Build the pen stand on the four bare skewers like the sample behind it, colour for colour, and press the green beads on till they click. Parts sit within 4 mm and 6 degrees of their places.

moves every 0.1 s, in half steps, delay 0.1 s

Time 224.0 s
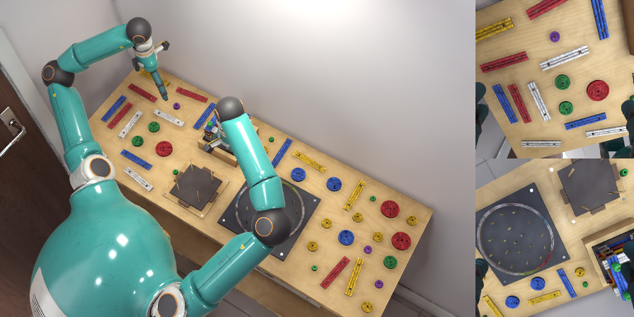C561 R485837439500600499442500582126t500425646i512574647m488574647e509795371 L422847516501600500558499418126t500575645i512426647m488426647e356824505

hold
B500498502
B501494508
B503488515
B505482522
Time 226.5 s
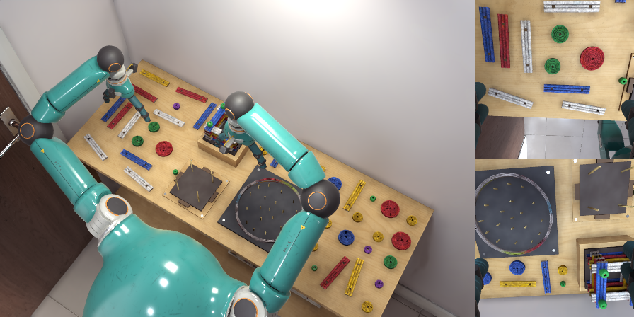C561 R491838443500600499417501555126t500427646i512572647m488572647e538795388 L405846491501600500584499445126t500573646i512428647m488428647e348823457

R506508506t500511500i500489500m500489500 L500488500t500489500i500511500m500511500e503486496
R507508505t500509499i500490499m500490499 L500488500501496502500t500491500i500511500m500511500e503488496
R507510505t500507500i500490500m500490500 L499490498501496502500t500493500i500511500m500511500e503488496
R512518509t500506500i500489500m500489500 L500492496500492500500t500494500i500511500m500511500e499490494
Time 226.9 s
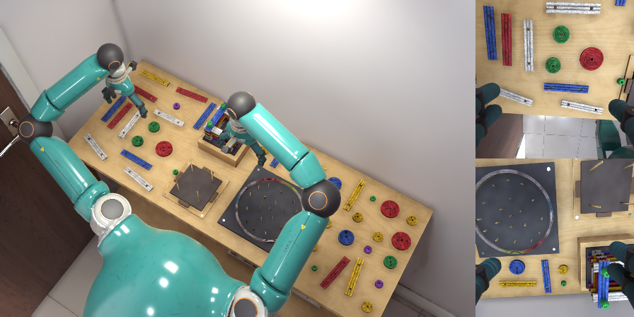C561 R493840445500600499417501555097t500441646i512555647m488555647e539797388 L405844491500600501586500448097t500559646i512445647m488445647e348820456

R518526516t500506500i500488500m500488500 L498492492500488500500t500494500i500511500m500511500e496492493
R519530519t500507500i500489500m500489500 L496492493500486500500t500494500i500511500m500511500e496494493
R526534522501498502500t500507500i500489500m500489500 L497504490500480500500t500493500i500511500m500511500e493500490
R530544527t500508500i500488500m500488500 L496524484500466500500t500492500i500511500m500511500
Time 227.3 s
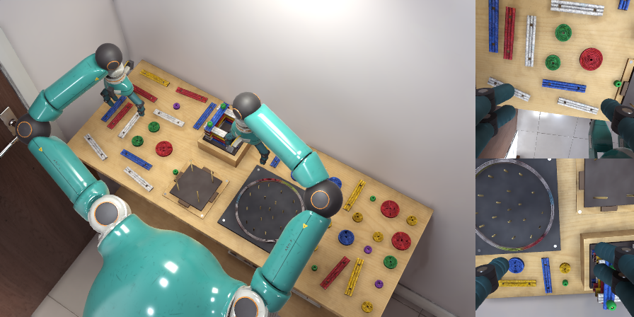C561 R497846448500600499416500554078t500448646i512543647m488543647e541800389 L404843489500600501591500458079t500552646i512457647m488457647e347819455

R535550531502498499500t500508500i500488500m500488500 L493542479500452500500t500491500i500512500m500512500
R538552532t500509500i500488500m500488500 L493554479500442500500t500491500i500512500m500512500
R538554532t500509500i500488500m500488500 L493558479500436500500t500491500i500512500m500512500
R539554534500498500500t500510500i500495500m500495500 L493558479500436500500t500491500i500506500m500506500
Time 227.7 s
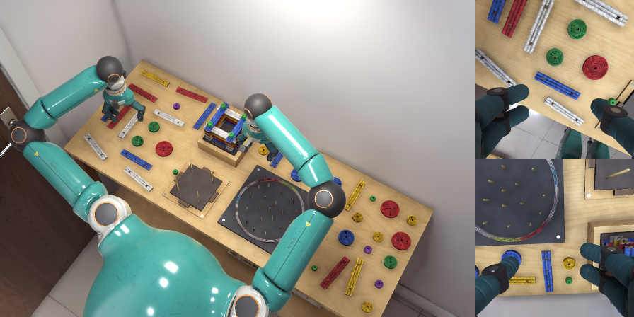C561 R505858455500600500416500554053t500459646i512529647m488529647e544808392 L403854484500600501600500499054t500542646i512470647m488470647e342822450

R537552535t500512500i500495500m500495500e505528513 L492560481500436500500t500489500i500506500m500506500e478516480
R536552533t500512500e502526512 L492562481500436500500t500488500
R538554532502498499500t500503499i500495499m500495499e503530514 L494560481500436500500t500496499i500504499m500504499
R538554532t500513496i500488497m500488497e504532512 L494560481500436500500t500486496i500512497m500512497
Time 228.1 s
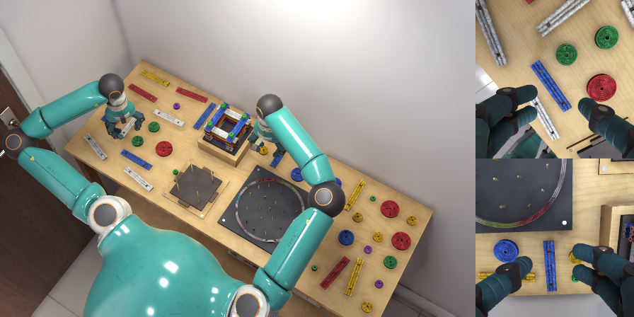C561 R514871464500600500415500552035t500471645i512523646m488523646e545815395 L401870480499600500586501552035t500529646i512477646m488477646e337825446

R538552532500498500500t500504499i500498499m500498499 L495558482500438500500t500496499i500502499m500502499
R536552533t500511497i500494498m500494498 L494556485500442500500t500488497i500506498m500506498
R531546528t500498502i500506502m500506502 L495548487502452499500t500502501i500494501m500494501
R524534519 L496538488502468499500
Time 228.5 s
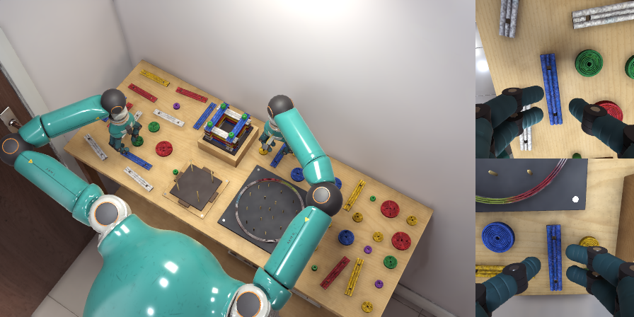C561 R521881470499600499414500551022t500479644i512518645m488518645e544822399 L400880477500600500561500579021t500520643i512482645m488482645e335826442

R516520512502498499500 L498524492499484498500t500505502
Ri500502500m500502500 L498510496
hold
hold
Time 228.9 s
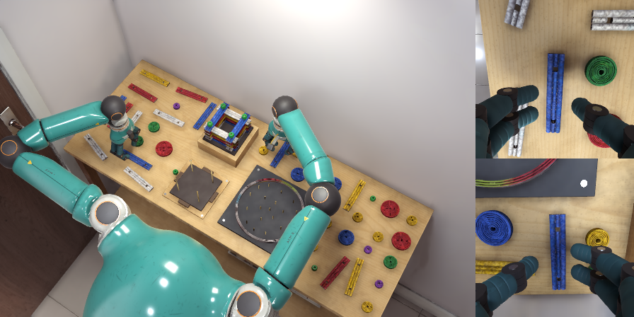C561 R523883471500600500414500551031t500475646i512523647m488523647e544824399 L400883476500600500555500583032t500525645i512476646m488476646e334826441

hold
L506506499
L509516495
L511534494
L511546494
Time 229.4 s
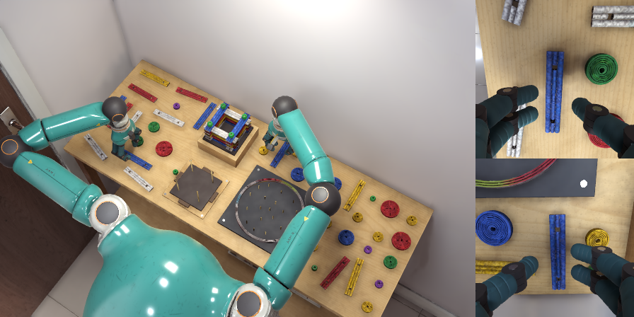C561 R523883471500600500414500551031t500475646i512523647m488523647e544824399 L402887475500600500555500583032t500525645i512476646m488476646e335825442

L505544497501498502500
L501536497
L499524498500500500500
L500514500
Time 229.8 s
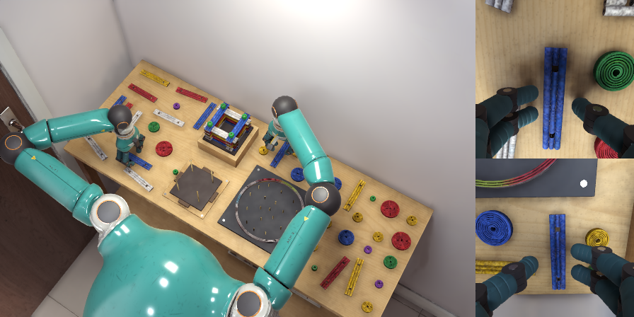C561 R523883471500600500414500551031t500475646i512523647m488523647e544824399 L402895475499600500555500584032t500525645i512476646m488476646e336825443

hold
hold
L500504500t500497500i500503500m500503500
Lt500496500i500504500m500504500
L499504498t500496500
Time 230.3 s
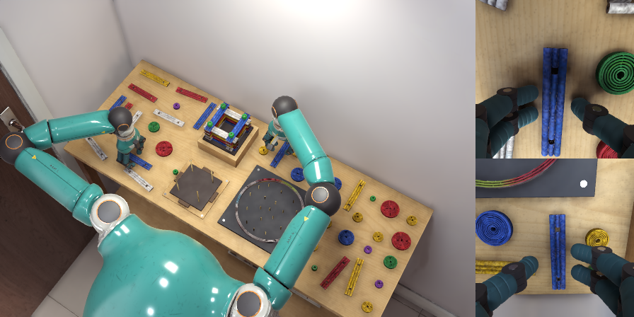C561 R523883471500600500414500551031t500475646i512523647m488523647e544824399 L402896475500600501555499584028t500523645i512478646m488478646e336825443

Lt500496500i500504500m500504500
Lt500496500i500504500m500504500
Lt500496500i500504500m500504500
Lt500495500i500504500m500504500
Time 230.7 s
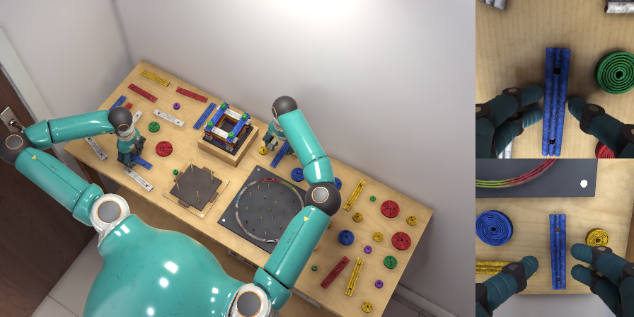C561 R523883471500600500414500551031t500475646i512523647m488523647e544824399 L403896475500600501555499584022t500521645i512482646m488482646e336825443

Li500504500m500504500
Lt500499500i500499500m500499500
Lt500496498i500502499m500502499
Lt500494498i500503499m500503499
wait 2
Li500503499
L499494498
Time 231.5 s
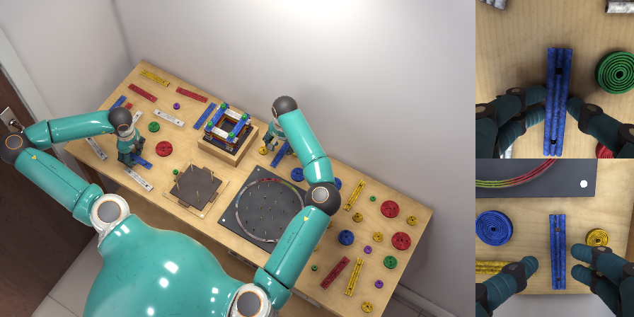C561 R523883471500600500414500551031t500475646i512523647m488523647e544824399 L402896475500600501555499584019t500520645i512484646m488484646e336825443

L501480497
L517466493
R500500500 L534458486
L555454475i500504499m500504499
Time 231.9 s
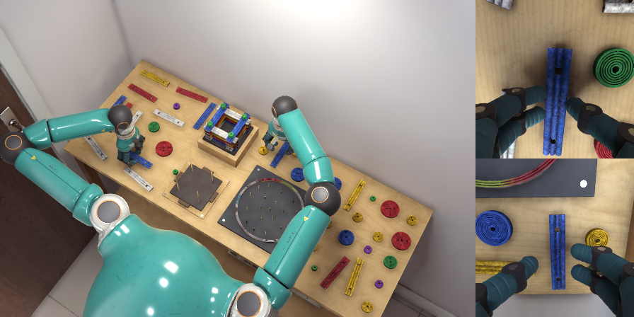C561 R523883471500600500414500551031t500475646i512523647m488523647e544824399 L405890474500600500555500584018t500519645i512484646m488483646e337824445

L573452467
L583452464
L585456463
L585458463e574472553
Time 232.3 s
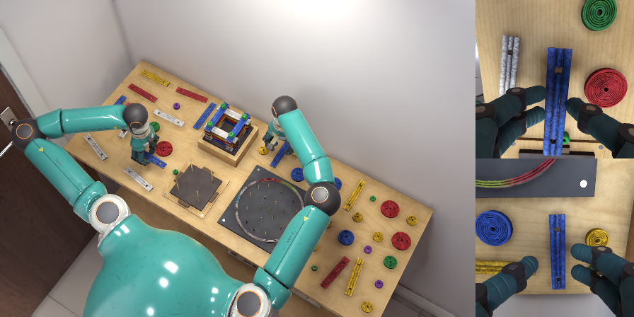C561 R523883471500600500414500551031t500475646i512523647m488523647e544824399 L421880467499600500555500583018t500519645i512484646m488484646e349821458

L586458462
L586460462
L585466460
L580474463499498498500
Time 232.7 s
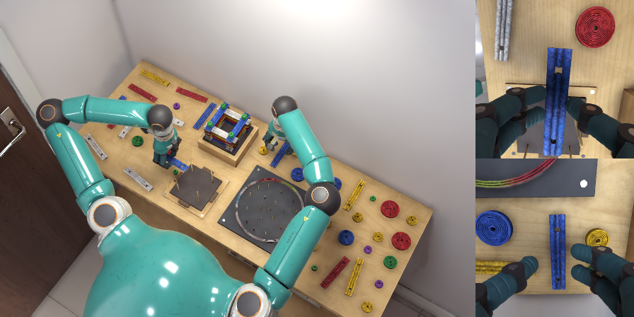C561 R523883471500600500414500551031t500475646i512523647m488523647e544824399 L442870457499600500555500584018t500519645i512484646m488484646e369814468

L571482468
L549496478
L527508487
L512508496
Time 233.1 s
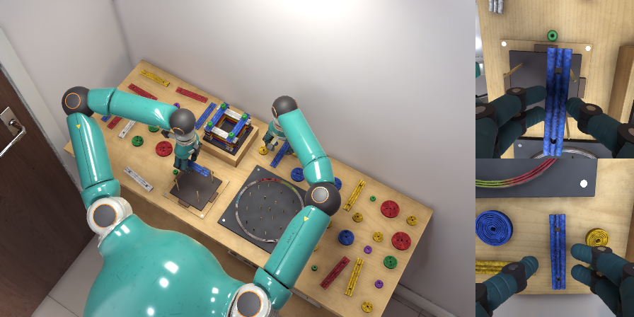C561 R523883471500600500414500551031t500475646i512523647m488523647e544824399 L454868452500600500554500584018t500519645i512484646m488484646e382811471

hold
hold
hold
hold
R504508507500502500500 L505502504
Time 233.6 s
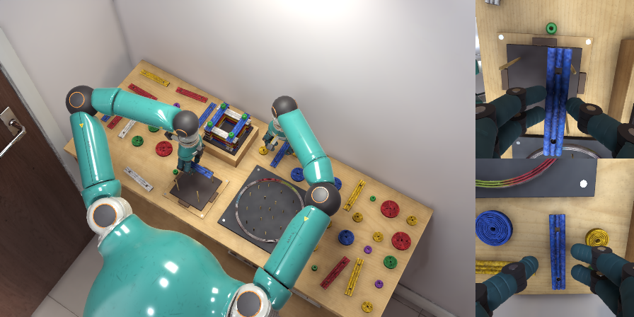C561 R523883471500600500414500551031t500475646i512523647m488523647e544824399 L454869452500600500554500584018t500519645i512484646m488484646e382811471

R508518514 L509504509
R509538520500502500500 L515506510
R510552522500504500500 L516504512
R508552514e491522512 L512504509
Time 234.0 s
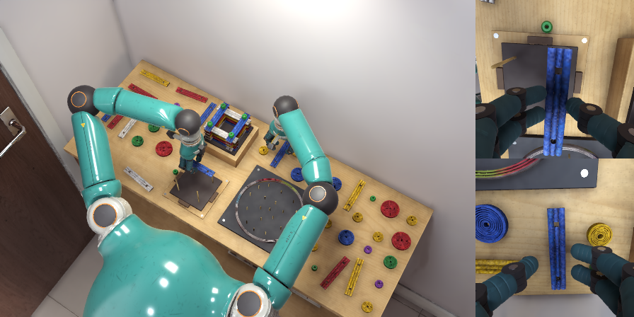C561 R524889475500600500415500552031t500475646i512523647m488523647e542829402 L457870454500600500554500584018t500519645i512484646m488484646e385812472

R503544505 L508504507
R500530500 L504506503
R500520500 L500510500
R501506502 L500514500
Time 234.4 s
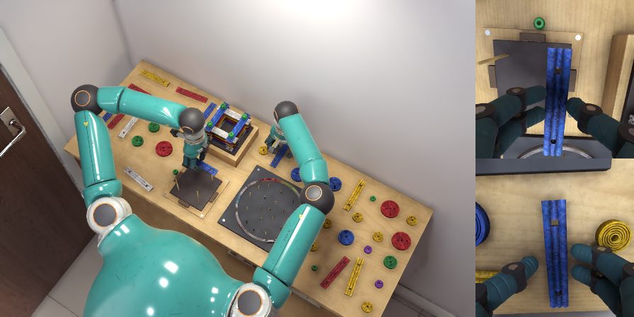C561 R525897476500600500415500553031t500475645i512523647m488524647e541832403 L458871455500600500554500584018t500519645i512484646m488484646e386812473

R500506500 L500518500
L500532500
Ri500501500 L500548500
Rt500499500 L500566500e508518507
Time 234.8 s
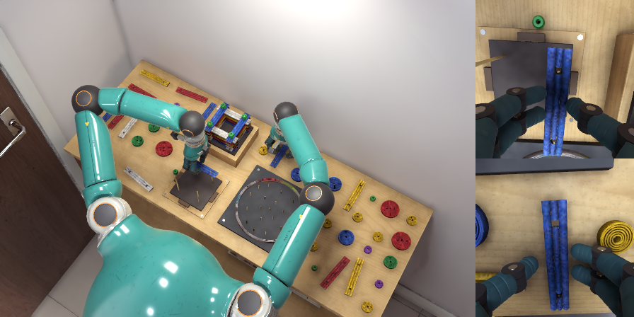C561 R525898476500600500415500553031t500475645i512523646m488524647e541832403 L458878455500600500554500584018t500519645i512484646m488484646e386815474

L500576500
L500560500
Rm500501500 L500538500
Ri500501501 L500518500
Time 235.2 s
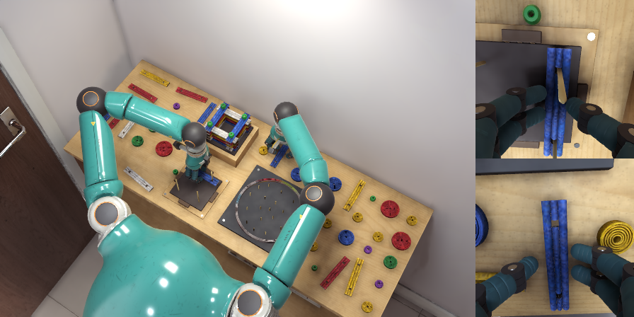C561 R525898476500600500415500553031t500475645i512523646m488523646e542832403 L458890455500600500554500584018t500519645i512484646m488484646e388819476

hold
Rt500499501
Ri500502501
Rt500503500i500497500m500496500 Lt500496499i500503499m500503499
Rt500505500i500495500 L501498502t500499500i500501500m500501500
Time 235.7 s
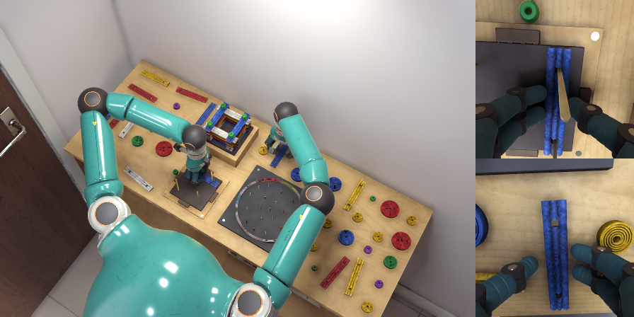C561 R525898476500600500415500553031t500475645i512523647m488524646e542832403 L458892455500600500554500584018t500519645i512484646m488484646e388820476

R500504500m500496500 L501494502t500501500i500499500m500499500
Rt500505500i500495500m500496500 L501486502t500502500i500498500m500498500
Rt500505500i500495500m500496500 L500474500t500503500i500496500m500496500
Rt500505500i500495500m500496500 L501446502t500504500i500495500m500495500
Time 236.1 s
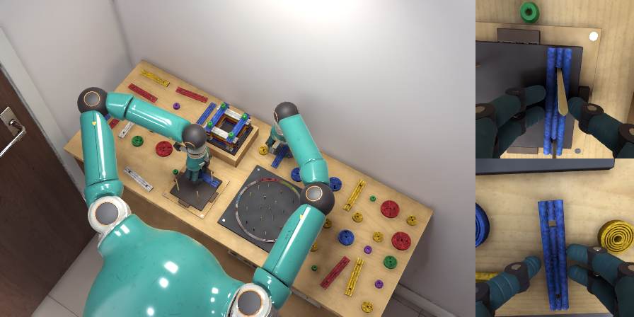C561 R525897476500600500415500553022t500479646i512518647m488519646e542832403 L458890455500600500554500584022t500521646i512483647m488482647e387818475

Rt500505500i500495500m500496500 L497424504500498500500t500511500i500487500m500487500
Rt500501500i500500499m500498500 L481420508500492500500t500518500i500480500m500481500
Rt500504498i500498499m500498499 L462428514501486502500t500524500i500475500m500475500e455474479
Rt500507497i500496498m500497498 L437446523501474502500t500526500i500473500m500473500e427484474
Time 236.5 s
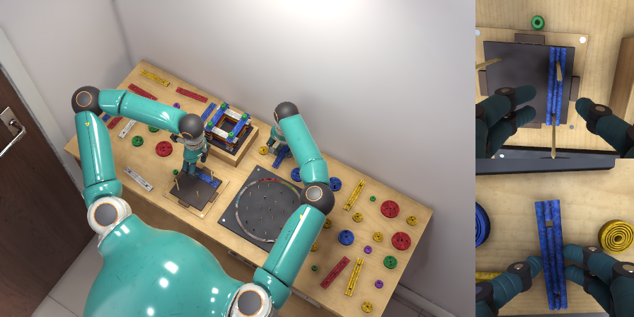C561 R525897476500600500415500553020t500480646i512516647m488517647e542832403 L455874456500600500551500586052t500536646i512467647m488467647e381813472

L416464530500464500500t500524500i500473500m500472500
Rm500497499 L404480534500462500500t500524500i500477500m500477500
L400492534500462500500t500518499i500482499m500482499
L400502534499460503500
